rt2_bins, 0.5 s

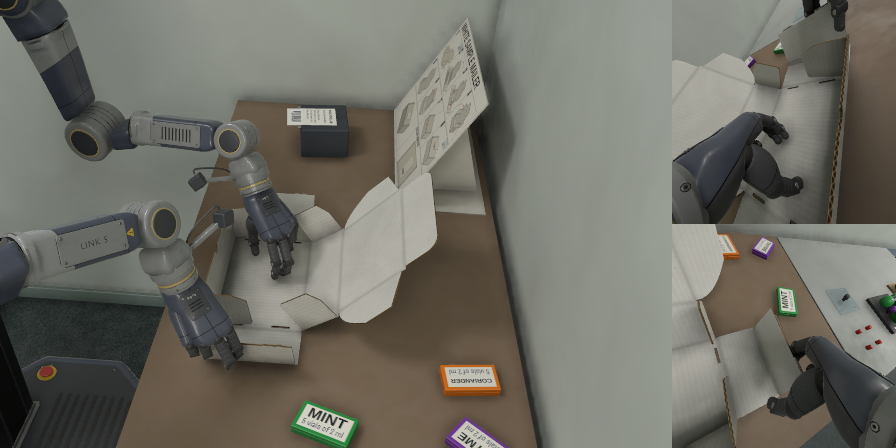R 476 -201 60, 0 33 -94, 64 -72 -25, 57, tips 15 12 125, 24 84 126, 6 83 125, -10 40 66, -21 39 60. L 524 37 16, 1 0 -100, -65 76 -1, 61, tips 17 -6 124, 24 -82 125, 7 -82 125, -10 -40 65, -21 -39 58. Base. Camera 667 -942 895, -2 78 -62, 100 5 4

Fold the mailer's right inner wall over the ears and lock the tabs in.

0 123 138 142 112 108 198 107 128 128 128 128 128 127 128 128 128 128 128 128 128 128 128 128 128 128 128 128 128 100 128 128 128 128 128 128 128 128 128 128 128 128 128 128 128 128 128 128
